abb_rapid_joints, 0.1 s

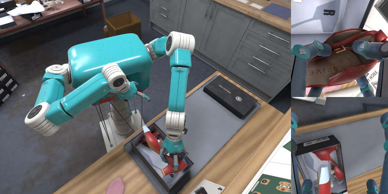R joints 104 32 -52 104 114 -89 44, 312 35 298, -12 33 -94, 57 79 20, 126, tips 0 -73 123, 73 0 123, 0 73 123, -73 0 123. L joints 136 27 -146 84 -27 29 108, 598 106 172, 40 -13 -91, 30 95 0, 44, tips 0 32 121, 23 0 122, 0 -26 123, -45 0 123. Torso joints 370. Base. Camera 760 -87 925, -56 22 -80, 37 93 0
T_ROB_R: MoveAbsJ [103.6,32.4,-52.0,103.7,113.9,-88.7,43.8], vmax, fine, tool0;
T_ROB_R: g_MoveTo 126.1;
T_ROB_R: Set_thumb [0.0,-73.2,123.4];
T_ROB_R: Set_index [72.6,0.0,123.2];
T_ROB_R: Set_middle [0.0,72.6,123.0];
T_ROB_R: Set_ring [-72.9,0.0,123.2];
T_ROB_L: MoveAbsJ [136.4,26.8,-145.8,83.6,-27.0,28.9,108.3], vmax, fine, tool0;
T_ROB_L: g_MoveTo 44.1;
T_ROB_L: Set_thumb [0.0,31.7,121.1];
T_ROB_L: Set_index [23.4,0.0,122.1];
T_ROB_L: Set_middle [0.0,-25.8,122.5];
T_ROB_L: Set_ring [-44.7,0.0,122.9];
Set_torso [370.0];
Set_base [0.0,0.0,0.0];

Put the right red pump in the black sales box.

T_ROB_R: MoveAbsJ [103.3,32.4,-52.1,103.9,113.7,-88.4,43.8], vmax, fine, tool0;
T_ROB_R: Set_thumb [0.0,-73.1,123.4];
T_ROB_R: Set_index [72.5,0.0,123.2];
T_ROB_R: Set_middle [0.0,72.7,123.6];
T_ROB_R: Set_ring [-72.8,0.0,123.2];
T_ROB_L: MoveAbsJ [135.8,24.0,-146.5,81.3,-28.1,31.1,123.2], vmax, fine, tool0;
T_ROB_L: g_MoveTo 29.5;
T_ROB_L: Set_thumb [0.0,16.9,115.6];
T_ROB_L: Set_index [-11.2,0.0,98.9];
T_ROB_L: Set_middle [0.0,10.7,99.1];
T_ROB_L: Set_ring [-3.6,0.0,107.2];
Set_torso [371.9];
